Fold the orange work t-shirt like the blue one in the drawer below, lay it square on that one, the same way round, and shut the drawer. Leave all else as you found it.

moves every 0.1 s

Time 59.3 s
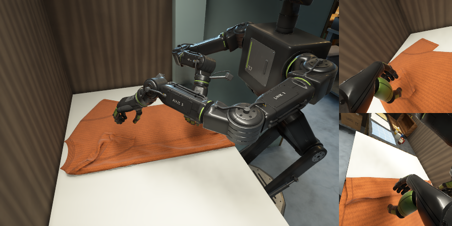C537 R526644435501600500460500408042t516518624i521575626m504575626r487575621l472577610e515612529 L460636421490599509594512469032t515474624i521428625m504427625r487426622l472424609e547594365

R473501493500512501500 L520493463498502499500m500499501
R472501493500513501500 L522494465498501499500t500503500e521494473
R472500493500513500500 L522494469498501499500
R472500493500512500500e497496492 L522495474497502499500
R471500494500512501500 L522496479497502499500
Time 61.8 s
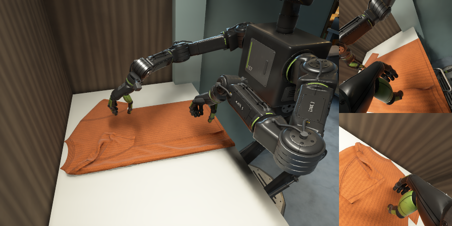C537 R443646453501600500400501493042t516519624i521575626m504575626r487575621l472577610e511605518 L535639435500600500556500417038t515480624i521427626m504427625r487426622l472424609e572594341

R478501527500508501500 L510505548500508500500
R479501527500508501500 L508505547500508500500
R480501528500508500500 L508505545500508500500
R481501528500508500500 L506505542500507500500
R482501528500508501500 L505506540501506500500
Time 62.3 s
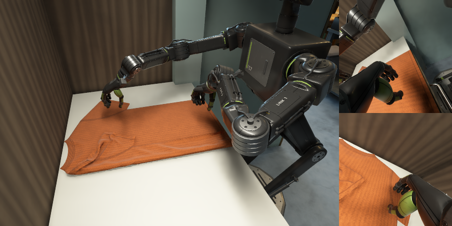C537 R432647469501600500400501509042t516519624i521575626m504575626r487575621l472577610e511603520 L538643460501600499544499410038t515480624i521427626m504427625r487426622l472424609e551600360

R483501527500507501500 L505506538501505501500
R484502527501507500500 L505506538500505501500e480504536
R485502527501506500500 L503507538500504500500
R486502526500506501500 L502507538501504500500
R487503527500506500500 L502507537501504500500
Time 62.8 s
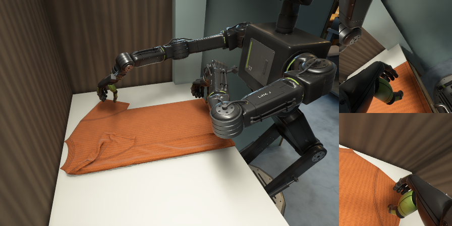C537 R422649484500600500402500521042t516519624i521575626m504575626r487575621l472577610e510602521 L539647481501600500536499407038t515480624i521427626m504427625r487426622l472424609e541603381

R489503524500505500500 L501507534500504500500
R490503522500505501500 L500506531500503501500
R491503521500504501500 L500505528501503501500
R493503518501504500500 L500505525501503500500
R495502516501503500500 L499504522501502500500
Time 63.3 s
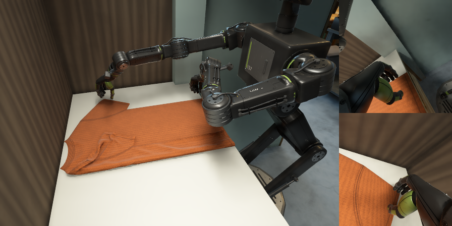C537 R416652496501600500404501529042t516519624i521575626m504575626r487575621l472577610e510601520 L538651498501600499530499405038t515480624i521427626m504427625r487426622l472424609e538606398

R496501514500503501500 L499504518501502501500
R497501512500503501500 L499503515
R498501510 L499502513500501500500
R499499505500501500500 L500501507500501500500
R501498501
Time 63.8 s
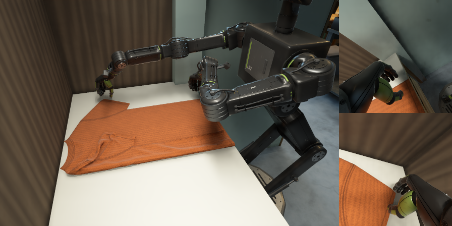C537 R414653502500600500406501533042t516519624i521575626m504575626r487575621l472577610e510601520 L537653505500600499527499404038t515480624i521427626m504427625r487426622l472424609e537607405

hold
hold
hold
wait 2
L500499499
hold
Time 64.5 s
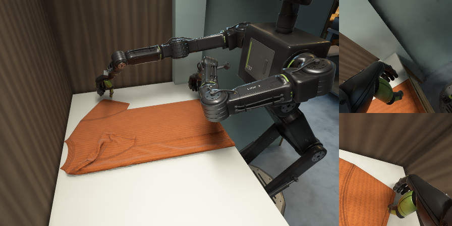C537 R414653501500600500405500533042t516519624i521575626m504575626r487575621l472577610e510601520 L537653504500600500528500404038t515480624i521427626m504427625r487426622l472424609e537607405

hold
hold
R502503500 L501504499
R502508500 L500509499e504511499
R502512499 L499512499e507518500
R502513499 L499513499e506516500
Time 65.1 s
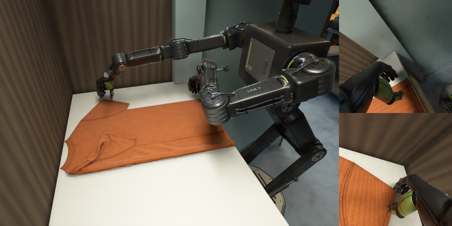C537 R414656501500600500406500533042t516519624i521575626m504575626r487575621l472577610e510602518 L537656504501600500528500404038t515480624i521427626m504427625r487426622l472424609e539611405

R502515499 L499515499e505512500
R502514500 L500515499e506514500
R502511500 L500512499e508517500
R502510500 L499510499e507515500
L500505499e504508500
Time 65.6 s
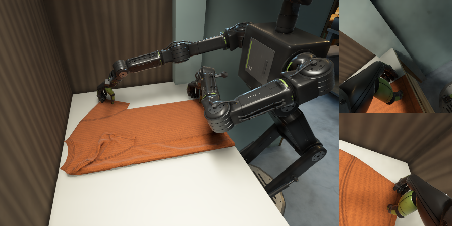C537 R414664502500600500405500533042t516518624i521575626m504575625r487575621l472577610e511604514 L536664504501600500528500404038t515480624i521427626m504427625r487426622l472424609e542619405

R503501499
hold
Rt499500500
Rt499505500i500494500m500495500r500495500l500496500 L501500499t500495500i500506500m500505500r500505500l500506500
R504501499 L501502498
R505502499i500494500m500495500l500496500 L501503497i500506500m500505500r500506500l500506500
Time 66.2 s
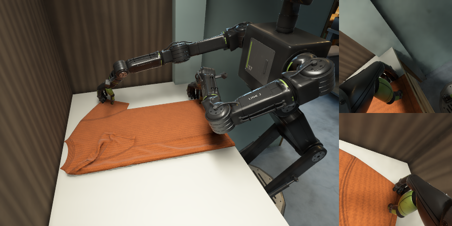C537 R414664501500600500405500533035t515521624i521571626m504572625r487572621l472574610e511604515 L536665504500600500528500404032t515478624i521431626m504430626r487429622l472428609e543620405

R506502499t500504500i500494500m500495500r500496500l500495500 L502503497t500495500i500506500m500505500r500506500l500505500
R506502499t501504500i500494500m500495500r500496500 L502503496i500506500m500505500r500506500l500505500
R505502499t501503500i500494500m500495500r500496500l500495500 L501503496t500496500i500506500m500506500r500506500l500505500
R505502499t500504500i500493499m500495500r500496500l500494500 L501503496t501496500i500506500m500506500r500506500l500505500
R506502499i500493499m500495500r500496500l500494500 L502503496t500496500i500506500m500506500r500506500l500505500
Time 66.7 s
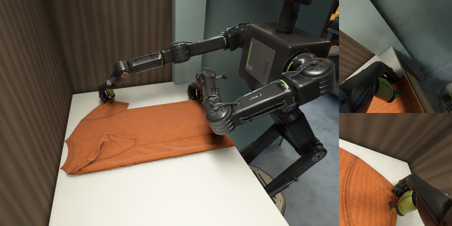C537 R416664501500600500405500533022t515527624i521564626m504564625r487566621l472567610e511606518 L536665502500600500528499404018t515472624i521439626m504438626r487438622l472436609e543620403

R506502499t500503500i500494500m500495500r500496500l500494500 L502503495t500496500i500506499m500506499r500506500l500505500
R506502499t500503500i500496500m500495500r500496500l500494500 L502503495t500496500i500507499m500506499r500506500l500505500
R506502499t500503500i500495500m500495500r500496500l500494500 L502503496t500496500i500506500m500505500r500506500l500505500
R505502499t500503500i500494500m500495500r500496500l500494500 L502503496t500497500i500505500m500504500r500506500l501505500
R505502499t500503500m500495500r500496500l500494500e500499503 L502503495t500496500i500506499m500505500r500506500l501505500
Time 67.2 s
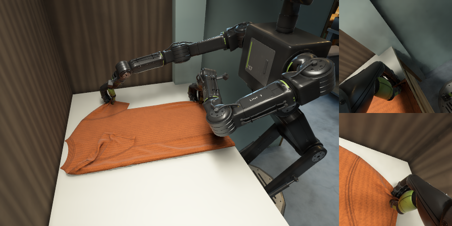C537 R418664500500600500405500533009t515532624i521556626m504556625r487560621l472558610e512607521 L537665501500600500528500404005t515466624i521447626m504446626r487448622l472444609e543620402

R506502499t500503500i500494499m500495500r500495500l500494500 Lt500496501i500506499m500506500r500505499l500505500
R506502499t500503500i500493499m500495500r500495500l500494499 L501503496t500496500l500505500
Rt500503500m500495500r500495500l501495499 Lt500498500i500503499l500504500
Rt500504501i500495499m500495500r500495500 Lt502482494i499511496m501507497
Rt500505500r500495500 Lt504468486i498518492m501511494
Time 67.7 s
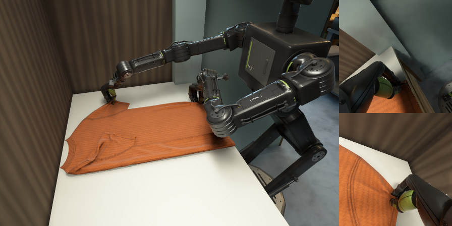C537 R419664500500600500405500533000t515535625i521550626m504550626r487552621l473549609e512607523 L537664500500600500528500404001t515465625i521450626m504449627r487452621l472451609e543620401

Rt501515495i499490496m501495498r500495500 Lt506458477i497524488m501513492
Rt503531486i498481492m501490495
Rt505541477i497475487m502487492
hold
hold
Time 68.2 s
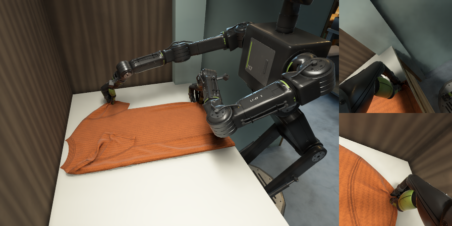C537 R419664500500600500405500533000t515537624i521550626m502546624r487547621l473549609e512607523 L537665500500600500528500404000t515464625i521450626m508449626r487452621l472451609e543620401

R502502500m503490495
Rt505540478
R502501499
R502496499500499500500 L502500498
R502490497 L502496498
R501483495501498501500 L502492498
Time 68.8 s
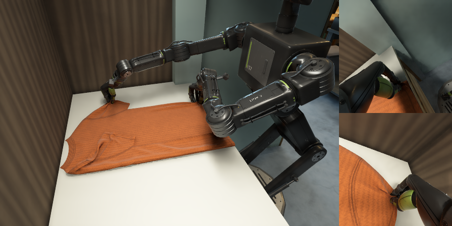C537 R419662499500600500405500531000t515538624i522550626m503546625r487547621l473549609e512606524 L537664499500600500528499404000t515464624i521450626m508449626r487452621l472451609e543620401

R501478492501496502500 L502488497
R502477491500495501500 L502486496
R502478490500495501500 L502487495
R502480488500493501500 L502489494
R502481486500492500500 L502490493
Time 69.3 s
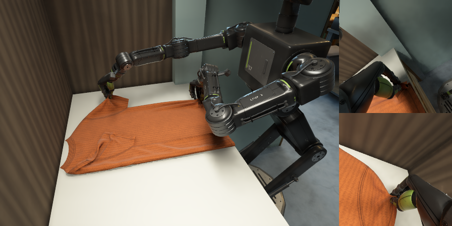C537 R419651494498600500402498521000t516538624i522551626m503546625r487547621l473549609e511603526 L537658497500600500528500404000t515464624i521450626m508449626r487452621l472451609e542617399

R502482484500492500500 L502490491
R502482482500491501500 L502490490
R503484481500491501500 L502492488
R503486480500492501500 L502493488
R503488482500494500500 L502494490
